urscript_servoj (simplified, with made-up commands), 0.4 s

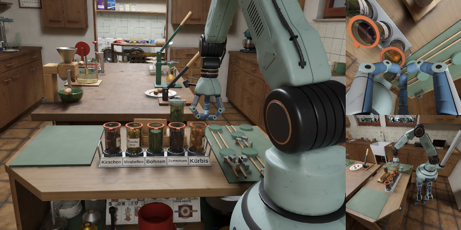R joints 103 33 103 12 48 69, -125 -481 145, 3 3 -100, -100 2 -2, 15, tips 0 -16 132, 14 8 132, -14 8 132. Torso joints 268. Base. Camera 407 341 465, -42 -86 -30, -90 43 3
servoj([1.8002, 0.5796, 1.8029, 0.2122, 0.8433, 1.2099])
rq_move(227)
set_thumb([0.000, -0.016, 0.132])
set_index([0.014, 0.008, 0.132])
set_middle([-0.014, 0.008, 0.132])
set_torso([0.268])
set_base([0.000, 0.000, 0.0000])

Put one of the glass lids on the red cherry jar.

servoj([1.8033, 0.5601, 1.7974, 0.2066, 0.8701, 1.2149])
set_thumb([0.000, -0.015, 0.132])
set_index([0.014, 0.007, 0.132])
set_middle([-0.013, 0.008, 0.132])
